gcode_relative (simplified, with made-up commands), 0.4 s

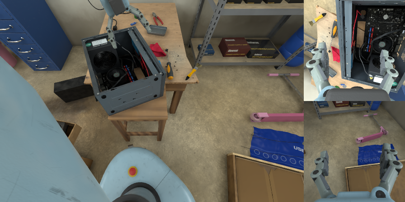R 526 -268 615, 83 21 -52, 36 -91 21, 104. L 374 391 706, 21 -17 -96, -90 36 -26, 104. Camera 127 47 980, 36 36 -86, 70 -71 0

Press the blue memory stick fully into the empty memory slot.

M2
